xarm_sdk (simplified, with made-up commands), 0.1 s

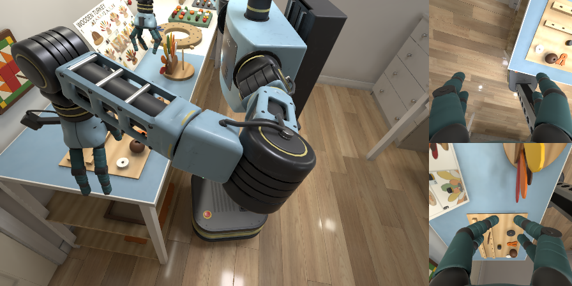R 398 -316 971, 7 24 -97, -97 26 -1, 23, tips 19 -10 131, 19 29 130, -19 38 131, -19 -38 131. L 420 343 1073, 0 0 -100, 0 -100 0, 112, tips 19 66 131, 19 -66 131, -19 -66 131, -19 66 131. Base. Camera 258 643 1468, -13 -64 -75, -99 11 8
right.set_servo_cartesian([397.5, -316.0, 971.5, -179.7, 14.4, -105.0])
right.set_gripper_position(174)
right.move_thumb(18.5, -10.0, 131.1)
right.move_index(18.6, 29.1, 130.5)
right.move_middle(-18.6, 38.0, 131.3)
right.move_ring(-18.6, -38.0, 131.3)
left.set_servo_cartesian([420.2, 342.9, 1073.1, -180.0, 0.1, 0.0])
left.set_gripper_position(850)
left.move_thumb(18.6, 66.1, 131.0)
left.move_index(18.6, -66.1, 131.0)
left.move_middle(-18.6, -66.1, 131.0)
left.move_ring(-18.6, 66.1, 131.0)
base.move(0.0, 0.0, 0.0)

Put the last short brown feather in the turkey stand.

right.set_servo_cartesian([434.9, -254.5, 943.7, -179.4, 9.9, -105.0])
right.set_gripper_position(176)
right.move_thumb(18.5, -10.1, 131.1)
right.move_index(18.6, 29.4, 130.5)
right.move_middle(-18.6, 38.1, 131.4)
right.move_ring(-18.6, -38.1, 131.4)
left.set_servo_cartesian([420.3, 343.0, 1073.0, -180.0, 0.1, 0.0])
